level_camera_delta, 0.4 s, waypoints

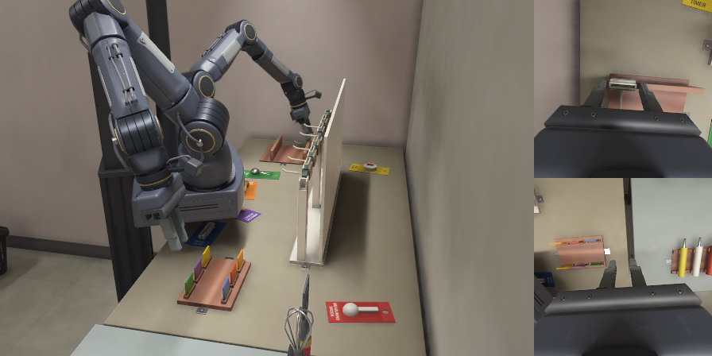R -176 493 831, 25 97 -6, -21 0 -98, 24. L 173 643 1939, 34 94 -7, -21 0 -98, 59. Base. Camera 717, 0 40 92, 100 0 0

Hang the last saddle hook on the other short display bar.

R500500500 L500501500500500500471 B500500500
